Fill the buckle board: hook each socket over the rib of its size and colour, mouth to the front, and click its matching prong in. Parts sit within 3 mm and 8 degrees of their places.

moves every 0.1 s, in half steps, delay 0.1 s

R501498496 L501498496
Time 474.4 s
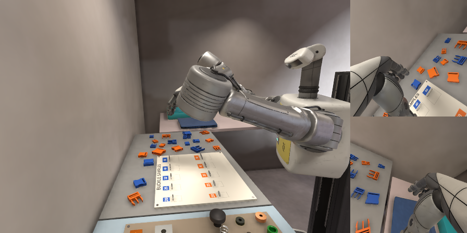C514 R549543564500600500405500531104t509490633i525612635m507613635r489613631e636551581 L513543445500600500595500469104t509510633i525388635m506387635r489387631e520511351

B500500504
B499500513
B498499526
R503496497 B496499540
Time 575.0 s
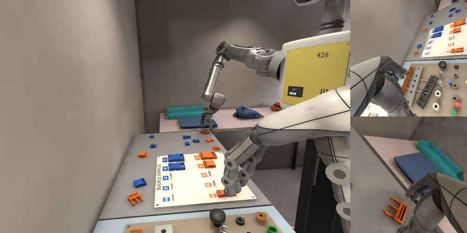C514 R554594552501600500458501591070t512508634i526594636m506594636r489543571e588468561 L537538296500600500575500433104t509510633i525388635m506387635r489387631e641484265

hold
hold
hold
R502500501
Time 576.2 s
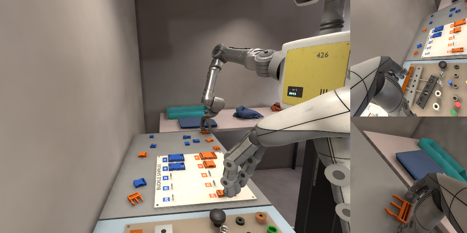C514 R554600552500600500459500591055t513515634i526588636m506584636r489543571e581471560 L537539296500600500574500433104t509510633i525388635m506387635r489387631e641484265

Rt501504500i500495499m500494499
Rt501504500i500495500m500495500
R500498500t500499500i500496500m501500500
Ri500496500
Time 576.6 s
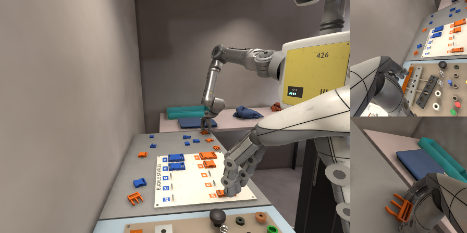C514 R554601552500600500459500591046t513518634i526581635m506579636r489543571e580472560 L537539296500600500574500433104t509510633i525388635m506387635r489387631e641484265

Ri500495500m500501500
R502494501
R502484501t501511499i499498500m500496499
R502470499t503530494i498490498m500487496r500500497
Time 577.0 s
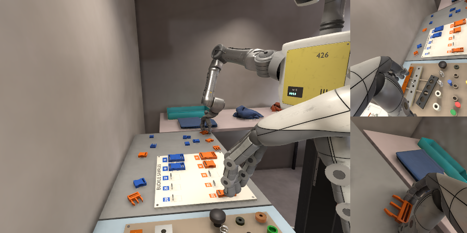C514 R554600552500600500459500591047t513515634i526577635m507580635r489543571e581472560 L537539296500600500574500433104t509510633i525388635m506387635r489387631e641484265

R503458495t505544487i498481495m499480493
R504450476499502502500t505545484i498477493m499478492r500500497
R503450449499504502500t505546483i497474492m499476491r500500497
R503460420500508500500t505545483r500500497
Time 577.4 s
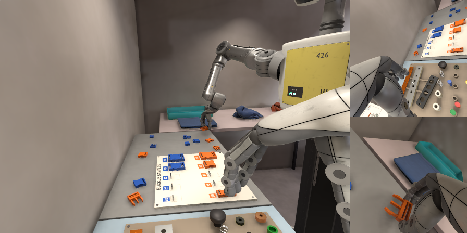C514 R554591549499600500460500591042t514520634i526578635m507578635r489543568e589467561 L537538296500600500574500433104t509510633i525388635m506387635r489387631e641484265

R503474395498510499500t505545483r500500497
R503488379498510499500t505546482r500501497
R505496373501510498500t505546482r500501497
R507500372501510498500t505546482r500501497e353562430
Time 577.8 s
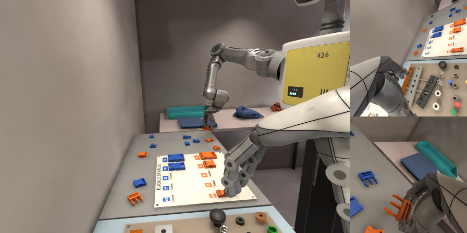C514 R555586526499600500466500594041t514520634i525578635m507578635r489544563e578471559 L537539296500600500575500433104t509510633i525388635m506387635r489387631e641484265

R508500370500512500500t505546483r500501498e350564410
R505500371500512500500t505546483e361570393
R505500371500510500500t505546482r500502499e376570382
R507500372498510499500t505546482e396566379
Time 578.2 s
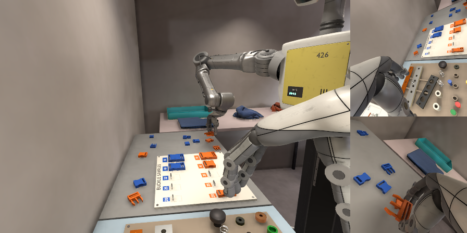C514 R555586499500600500474500597041t514520634i525578635m507578635r489545561e548485541 L537539296500600500574500433104t509510633i525388635m506387635r489387631e641484265

R507502372498510499500t504546482
R507502373499512498500t504546482e428552365
R507502372499512498500t504546482e434526350
R505508373498510499500t504546482e451522350
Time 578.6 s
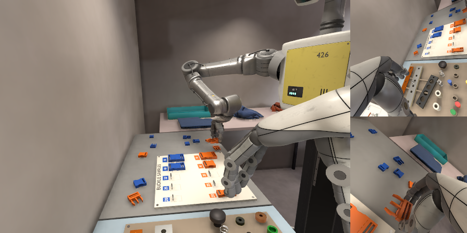C514 R556586471500600500482500598041t514520634i525578635m507578635r489547560e528498514 L537539296500600500575500433104t509510633i525388635m506387635r489387631e641484265

R504518375500510500500t504546482e466524354
R507526382498510499500t504546482e480520364
R505530396498508499500t504546482e492522390
R504528424498506499500t504546482
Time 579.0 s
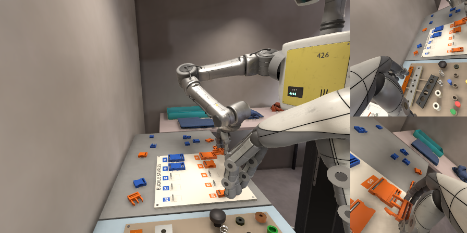C514 R557590445500600501490499599041t514520634i525578635m507578635r489547560e520503482 L537539295500600500574500433104t509510633i525388635m506387635r489387631e641484265

R503522457498504499500t504546482
R500514484496502501500t504546482
Rt504546482
Rt504546482i498475492
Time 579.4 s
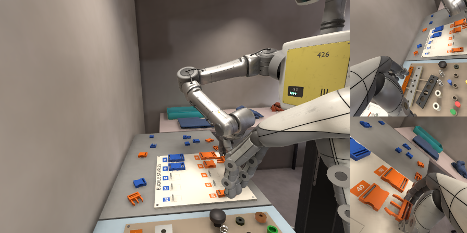C514 R557595436500600500492500600041t514520634i525578635m507578635r489547560e520508471 L537539295500600500574500433104t509510633i525388635m506387635r489387631e641484265

R501500502t504546482
Rt504546482
Rt504546482
Rt504546482
R499500504t504546482
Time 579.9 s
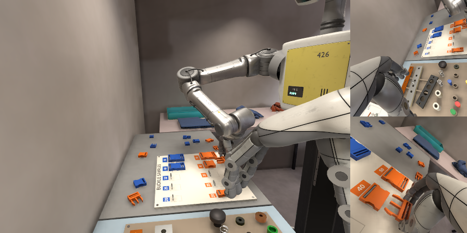C514 R557595436500600500492500600041t514520634i527578635m508578635r489547560e520508471 L537539295500600500575500433104t509510633i525388635m506387635r489387631e641484265

Rt504546482
Rt504546482
Rt504546482
Rt504546482
R501500502t504546482
R503508503499502502500t504546482
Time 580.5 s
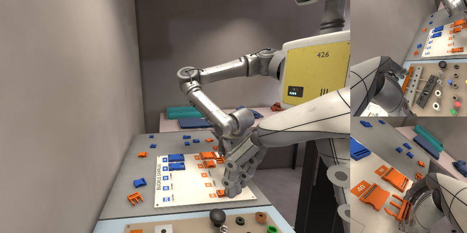C514 R557595436500600499492501600041t514520634i527578635m508578635r489547560e520508471 L537539295500600500574500433104t509510633i525388635m506387635r489387631e641484265

R505516503501504502500t504546482
R501518504t504546482
R497514503t504546482
R494508500t504546482
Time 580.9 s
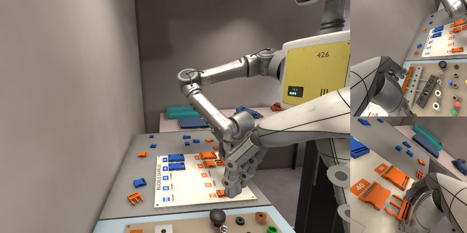C514 R557598436499600500494500600041t514520634i527578635m508578635r489547560e521510471 L537539295500600500574500433104t509510633i525388635m506387635r489387631e641484265

R487502501t504546482
R479500501t504546482
R471500499t504546482
R469500500t504546482
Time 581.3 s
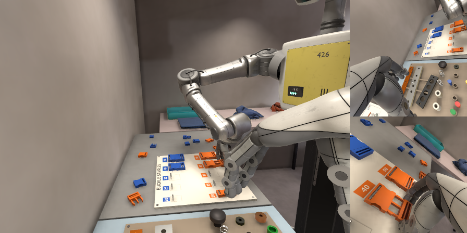C514 R553599436499600500494500600041t514520634i527578635m508578635r489547560e520510472 L537539295500600500574500433104t509510633i525388635m506387635r489387631e641484265

R469500500t504546482
R473500501t504546482
R477500500t504546482
R481502501499500502500t504546483
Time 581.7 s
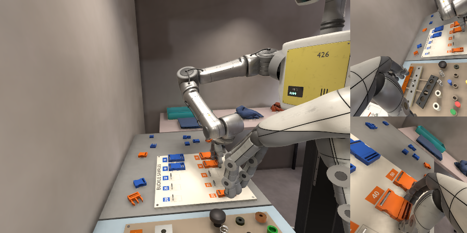C514 R547599436500600500494500600041t514520634i527577635m508578635r489547560e520508474 L537539295500600500574500433104t509510633i525388635m506387635r489387631e641484265

R477502500t505546483m498477492
R479502501t505547482i497477493m499477491
Rt505547482
R491502502t505547482i497477493
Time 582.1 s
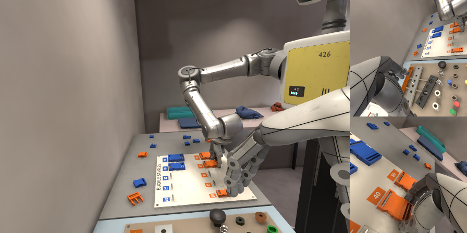C514 R547599436500600500493500600041t514520634i526577635m507577635r489547560e520507474 L538538295500600500574500433104t509510633i525388635m506387635r489387631e641484265

R501500502t505547482m499477491
R510500503t505547482
R514500504t505547482
Rt505547482
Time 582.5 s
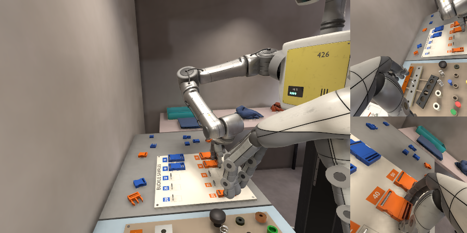C514 R547599436499600500494500600041t514520634i526577635m507578635r489547560e520508474 L537539295500600500574500433104t509510633i525388635m506387635r489387631e641484265

R510498503t505547482
Rt505547482
Rt505546482
R508500502t503536489i498482495m499482493
R503500503t501513498i499494499m500494498
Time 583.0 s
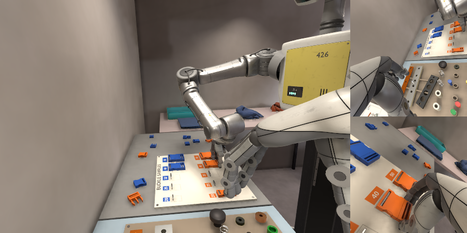C514 R548599436498600500494500600041t514520634i526577635m507578635r489547560e520508473 L537539295500600500574500433104t509510633i525388635m506387635r489387631e641484265

R499500502t500499500i500501500m500500501
Rm500501500
Ri500501500
Rt500501500m500501500
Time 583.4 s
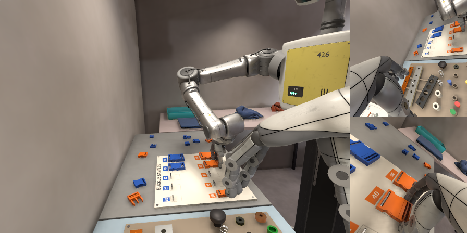C514 R548599436499600500494500600046t513517634i526579635m508580636r489547560e520508473 L538539295500600500575500433104t509510633i525388635m506387635r489387631e641484265

R501498502t500498500i500503500m500502500
R501494502t499495500i500507500m500507500r500499503
R501492502t499493499i499509500m499509499r500497506
R501486502t499494500i499510500m499510500r500497507
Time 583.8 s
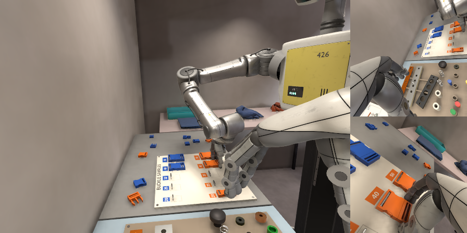C514 R548598436499600500494500600054t513514634i526585635m508585636r489546562e520508474 L537539295500600500574500433104t509510633i525388635m506387635r489387631e641484265

R499482502r500498507
R498474501500498500500i500503500m500503500
R492466500500494500500r500500503
R473462491500480500500
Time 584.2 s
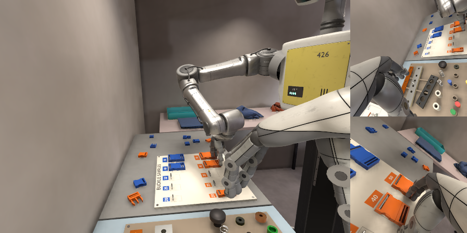C514 R547594436499600500493500600067t512509634i525592635m507592635r489543570e520505474 L537539295500600500574500433104t509510633i525388635m506387635r489387631e641484265

R451466483500466500500
R426474474500450500500
R409484468500438500500
R402492466500432500500
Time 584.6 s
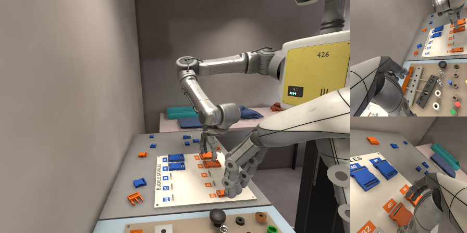C514 R534588431499600500464500593067t512509634i525592635m507592635r489543571e519496473 L537539295500600500575500433104t509510633i525388635m506387635r489387631e641484265

R399496467500430500500
R398498464498430501500
R400498465498430501500
R398498464498428501500e503464513
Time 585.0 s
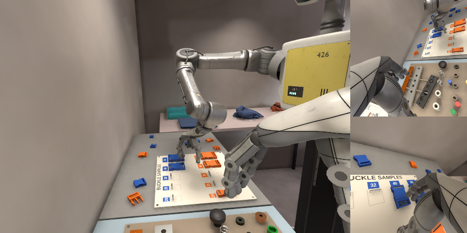C514 R512587423501600500423501563067t512509634i525592635m507592635r489543571e519486473 L537539295500600500574500433104t509510633i525388635m506387635r489387631e641484265

R400498465499428502500e502476515
R400498465499430502500e502486523
R399502467498430501500e501496519
R397512466496430501500
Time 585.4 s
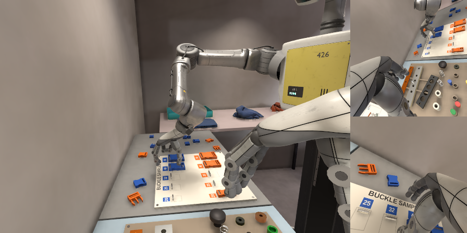C514 R490588415501600501401501516067t512509634i525592635m507592635r489543571e519481476 L537539295500600500575500433104t509510633i525388635m506387635r489387631e641484265

R400520465496432501500
R411526470498438501500
R426526476498446501500
R450520485495464503500
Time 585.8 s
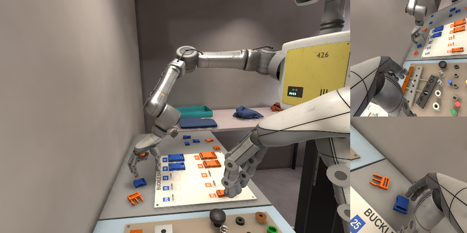C514 R470592408501600502405502468067t512509634i525592635m507592635r489543571e519484477 L537539295500600500575500433104t509510633i525388635m506387635r489387631e641484265

R473514493495482503500
hold
R499502502
hold
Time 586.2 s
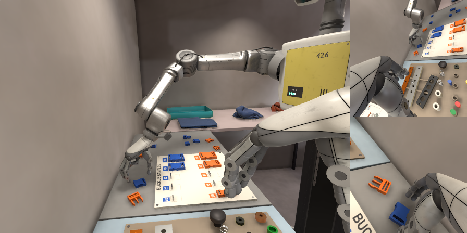C514 R464595406500600501410501456067t512509634i525592635m507593635r489543571e519488476 L537539295500600500574500433104t509510633i525388635m506387635r489387631e641484265

hold
hold
hold
R506498502
hold
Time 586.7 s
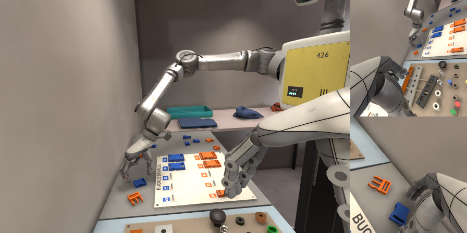C514 R464595406500600500410500456067t512509634i525592635m507593635r489543571e519488476 L537539295500600500574500433104t509510633i525388635m506387635r489387631e641484265

R504498501
hold
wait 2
R503510503t500503500i500497500m500497500
R503520503t501504500i500495500m500495500
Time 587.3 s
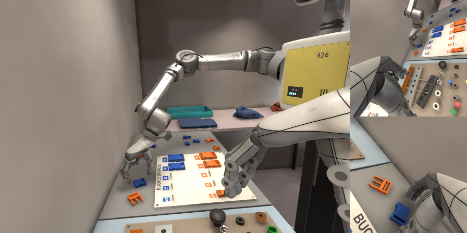C514 R465595406500600500410500456067t512509634i525592635m507592635r489543571e519488476 L537539295500600500574500433104t509510633i525388635m506387635r489387631e641484265

R503524503i500495500m500495500
R501518502t501504500i500495500m500495500
R501514502t501504500i500495500m500495500
R501510502t501504500i500495500m500495500
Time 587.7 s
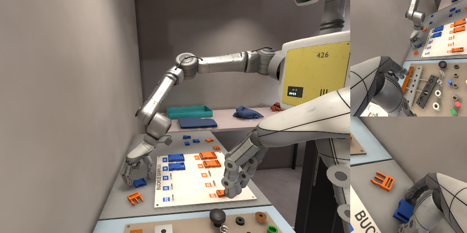C514 R465600406500600500410500456055t513514634i525586635m507586635r489543571e519492475 L537539295500600500574500433104t509510633i525388635m506387635r489387631e641484265

Rt501504500i500495500m500495500
R503500503t501504500i500495500m500495500
Rt501504500i500495500m500495500
Rt501504500i500495500m500495500
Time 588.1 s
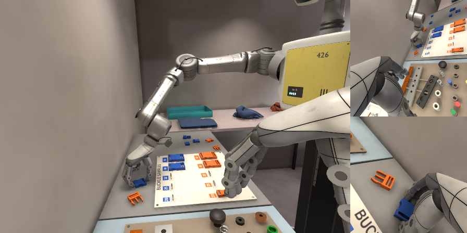C514 R465601406500600500410500456044t513519634i525579635m507579635r489543571e519493475 L537539295500600500574500433104t509510633i525388635m506387635r489387631e641484265

Rt501504500i500495500m500495500
Rt500501500i500499500m500499500
Rt500506499i500498499m500499499r500500499
Rt501511498i500497499m500497498r500500497
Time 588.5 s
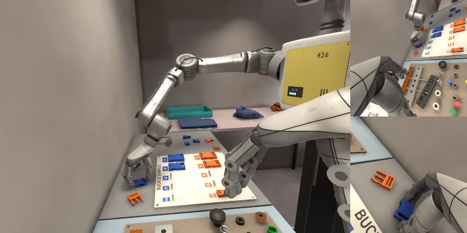C514 R465601406500600500410500456040t514520634i526576635m507577635r489543571e519493475 L537539295500600500575500433104t509510633i525388635m506387635r489387631e641484265

Rt501512498i499495499m500495498
Rt501511498r500500497
R504490501t501511498i499494499m500494499r500500497
R504480501t501511498r500500497
R503468503t500511498r500500497
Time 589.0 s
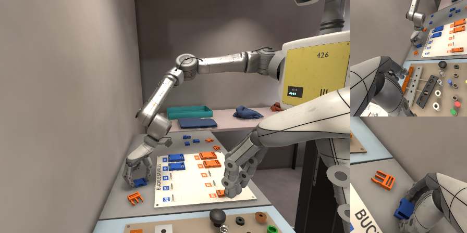C514 R465601406500600500410500456038t514522634i525576635m507576635r489543567e519493475 L537539295500600500574500433104t509510633i525388635m506387635r489387631e641484265

R505460503500506500500t500511498r500501497
R509456505500522500500t500511498r500501497
R515460504500538500500t500511498
R521470506500554500500t500511498r500501498
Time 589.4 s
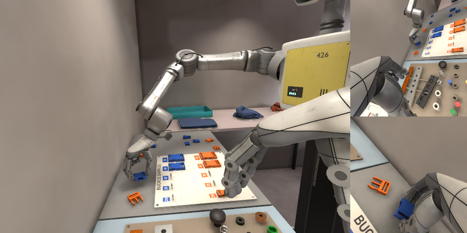C514 R466593406500600500407500463038t514522634i525576635m507576635r489544563e519487476 L537539296500600500574500433104t509510633i525388635m506387635r489387631e641484265

R525482507500568500500t500511498e501490459
R528492505502574501500t500511498r500501499e500502444
R527498507502576501500t500511498r500502499e501512440
R529500508502576499500t500511498
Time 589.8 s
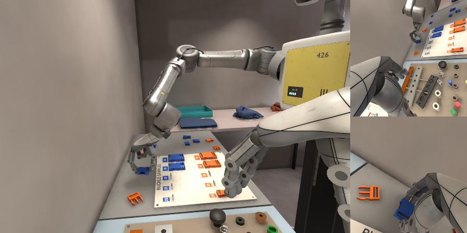C514 R470589407500600499400500508038t514522634i525576635m507576635r489545561e519483470 L537539295500600500575500433104t509510633i525388635m506387635r489387631e641484265

R529500508502576499500t500511498
R527498507502576501500t500511498
R529500508500576500500t500511498
R529500508501576498500t500511498
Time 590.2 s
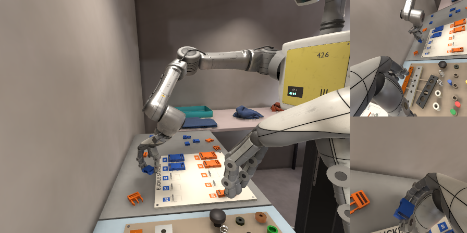C514 R476589408500600500420500560038t514522634i525576635m507576635r489547560e519487459 L537539295500600500574500433104t509510633i525388635m506387635r489387631e641484265

R529500508502576499500t500511498
R527500507502576501500t500511498
R527502507500576500500t500511498
R529500508501576498500t500511498
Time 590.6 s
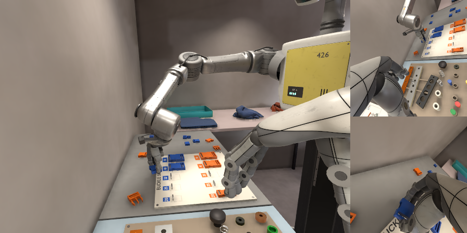C514 R481589409499600500465500594038t514522634i525576635m507576635r489547560e521494452 L537539295500600500574500433104t509510633i525388635m506387635r489387631e641484265

R528500510501576498500t500511498i500494499
R527500507500574500500t500511498
R527500509500574500500t500511498
R527498509498574499500t500511498
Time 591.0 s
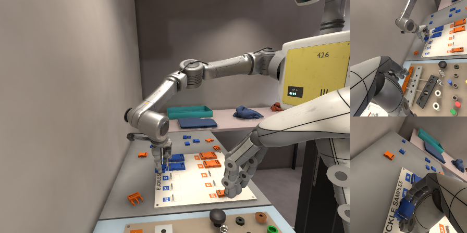C514 R487589410500600500521500598038t514522634i526576635m507576635r489547560e522502449 L537539295500600500574500433104t509510633i525388635m506387635r489387631e641484265

R528500510498576499500t500511498
R528500510500576500500t500511498
R527504509500574500500t500511498
R527510509498574499500t500511498
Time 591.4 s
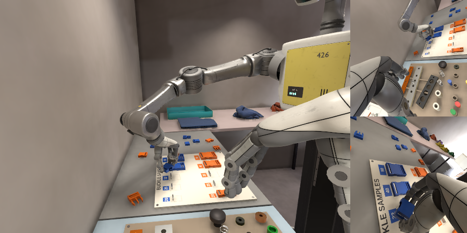C514 R492589411499600500570500571038t514522634i526576635m507576635r489547560e522508454 L537539295500600500574500433104t509510633i525388635m506387635r489387631e641484265

R527516509498574499500t500511498
R525520509498566499500t500511498
R521522508498556499500t500511498
R515520504498536499500t500511498
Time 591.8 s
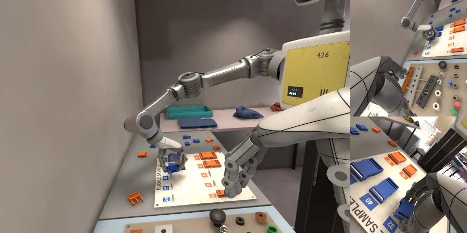C514 R498592412500600501597500526038t514522634i526576635m507576635r489547560e522514465 L537539295500600500574500433104t509510633i525388635m506387635r489387631e641484265

R510514503498518499500t500511498
R503506503498508499500t500511498
Rt500511498
Rt500511498
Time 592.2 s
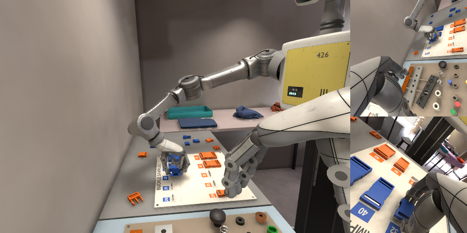C514 R500595413500600500600500507038t514522634i526576635m507576635r489547560e522517469 L537539295500600500575500433104t509510633i525388635m506387635r489387631e641484265

Rt500511498
Rt500511498
Rt500511498m499494498
Rt500511498
R501498502t500511498
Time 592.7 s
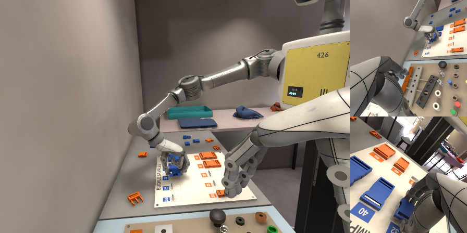C514 R500596413500600500600500507038t514522634i526576635m507576635r489547560e522517470 L537539295500600500574500433104t509510633i525388635m506387635r489387631e641484265

Rt500511498
Rt500511498
Rt500511498
Rt500511498
R501498502501500504500t500512498
R502502501500500506500t500512498
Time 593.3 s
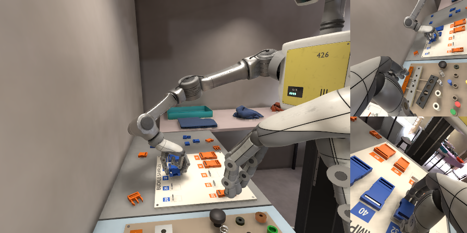C514 R499596413500600500600500507038t514522634i526576635m506576635r489547560e522517470 L537539295500600500574500433104t509510633i525388635m506387635r489387631e641484265

R502506501500500506500t500512498
R503508503t500512498
R501510502t500512498
R501512502t500512498
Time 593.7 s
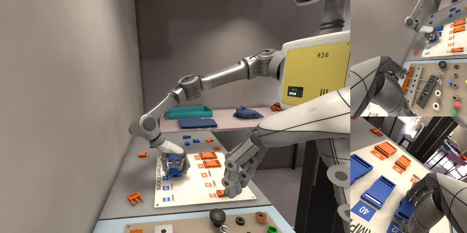C514 R499597413497600501600503507038t514522634i526576635m506576635r489547560e522517470 L537539295500600500574500433104t509510633i525388635m506387635r489387631e641484265

R501508502t500512498
R501502502t500512498
Rt500512498
Rt500512498
Rt500512498
Rt500506499i499497499m500497499
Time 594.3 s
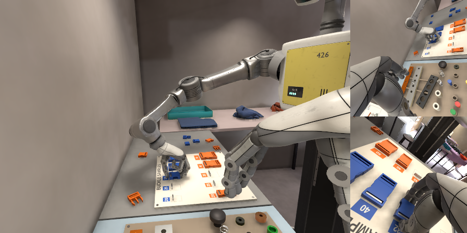C514 R499599413497600501600503507038t514522634i526576635m506576635r489547560e522518469 L537539295500600500574500433104t509510633i525388635m506387635r489387631e641484265

R501496502t500500499i500499500m500499500
Rt500499500i500501500m500501500
hold
Rt500499500i500501500m500501500
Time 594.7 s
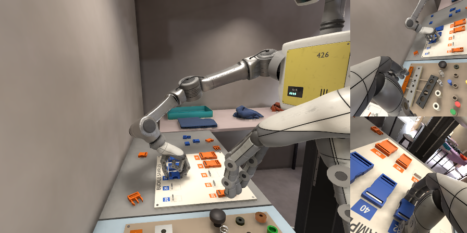C514 R499599413497600501600503507041t514520634i526577635m507577635r489547560e522518469 L537539295500600500574500433104t509510633i525388635m506387635r489387631e641484265

Ri500502500m500502500
R503494503t499496500i500506500m500506500
R503492503t499493500i500510500m500509500r500498505
R501488502t499492500i500510500m500510500
